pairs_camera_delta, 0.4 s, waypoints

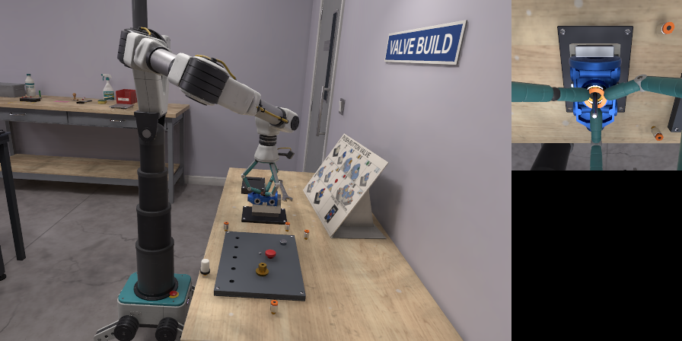R 29 103 1259, -6 95 31, -51 24 -83, 20, tips 0 -16 166, 15 8 167, -15 8 167. Base. Camera 1431, 6 -95 -31

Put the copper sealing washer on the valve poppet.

position x=+0 y=+4 z=+2 rotation rx=+0.1 ry=+0.0 rz=-0.1 grip=-15 thumb thumb_x=+0 thumb_y=+3 thumb_z=-1 index index_x=-5 index_y=-2 index_z=-2 middle middle_x=+5 middle_y=-2 middle_z=-3 | base forward=+0 left=+0 turn_left=+0.0
